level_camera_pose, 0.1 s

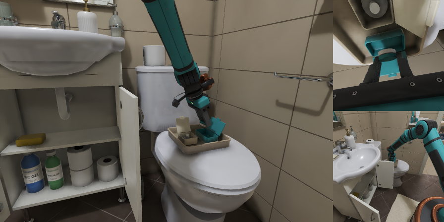R 166 250 713, 40 91 15, -34 -1 94, 35. Camera 360, 0 28 96, 100 -1 0
R542562428540591515466499594035

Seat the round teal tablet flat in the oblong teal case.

R542563428540591515466500594031
